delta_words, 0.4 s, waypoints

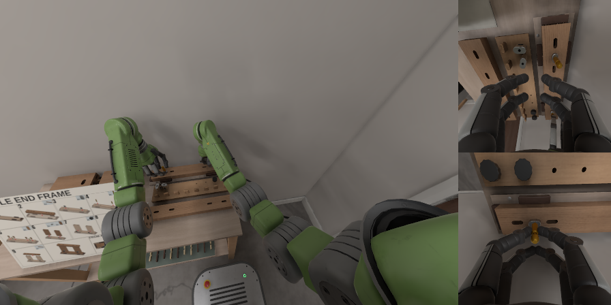R -103 643 513, -4 98 21, -99 0 -17, 5, tips 19 -10 146, 18 11 146, -18 6 144, -18 -4 144. L -314 587 407, 21 98 1, -4 0 100, 19, tips 19 18 146, 18 -18 146, -18 -18 146, -18 18 146. Base. Camera 1584, 0 75 66, 100 0 0

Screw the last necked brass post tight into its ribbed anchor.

R right 14 down 1 near 4 cw 55 close 5t500511495i500482492m500489495r500511495 L right 0i500500500m500500500r500500500 B500500500
